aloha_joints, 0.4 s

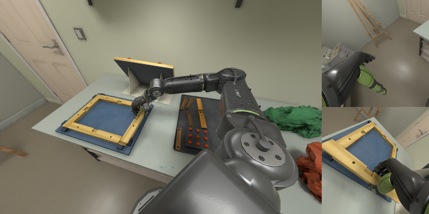R joints 86 62 -97 111 73 -45 17, 484 -215 72, 0 -3 -100, 80 60 -1, 35, tips 16 20 124, 21 70 125, 4 69 125, -13 67 121, -27 66 109. L joints 34 115 10 112 99 -100 52, 298 449 421, 0 0 -100, -82 -57 0, 96, tips 15 12 123, 21 -106 124, 4 -106 125, -13 -107 122, -28 -104 102. Torso joints 377. Base. Head -38 45. Camera 85 -50 548, 55 -44 -71, -62 -78 0
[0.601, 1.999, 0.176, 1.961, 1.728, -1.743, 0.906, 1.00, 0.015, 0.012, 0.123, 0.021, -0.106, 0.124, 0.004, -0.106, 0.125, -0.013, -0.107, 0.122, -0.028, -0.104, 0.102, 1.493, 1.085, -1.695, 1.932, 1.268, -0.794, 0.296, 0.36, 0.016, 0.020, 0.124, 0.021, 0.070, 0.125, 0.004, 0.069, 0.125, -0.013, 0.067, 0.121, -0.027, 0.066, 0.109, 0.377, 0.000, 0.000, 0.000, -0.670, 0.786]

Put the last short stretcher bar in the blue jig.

[0.601, 1.998, 0.175, 1.961, 1.728, -1.743, 0.906, 1.00, 0.015, 0.012, 0.123, 0.021, -0.106, 0.124, 0.004, -0.106, 0.125, -0.013, -0.107, 0.122, -0.028, -0.104, 0.102, 1.478, 1.083, -1.699, 1.928, 1.248, -0.780, 0.307, 0.21, 0.015, 0.043, 0.118, 0.021, 0.058, 0.122, 0.005, 0.064, 0.123, -0.012, 0.063, 0.120, -0.028, 0.067, 0.109, 0.377, 0.000, 0.000, 0.000, -0.669, 0.786]
